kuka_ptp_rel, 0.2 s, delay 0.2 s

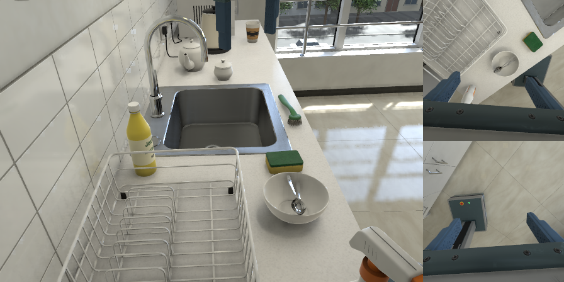R joints -11 147 119 -41 55 -161, 450 -377 1277, 0 0 -100, 0 -100 0, 110. L joints 14 109 105 112 -99 14, 408 561 1337, 0 0 -100, 0 -100 0, 110. Torso joints 848. Camera 43 1000 1487, 61 -57 -55, -70 -71 -4

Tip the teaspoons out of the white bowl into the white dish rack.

R: PTP_REL {A1 -0.04, A2 0.05, A3 -0.03, A4 0.05, A5 -0.02, A6 -0.04}
L: PTP_REL {A1 -1.45, A2 -0.49, A3 1.40, A4 -0.49, A5 1.07, A6 -1.69}
L: GRIP(70.0)
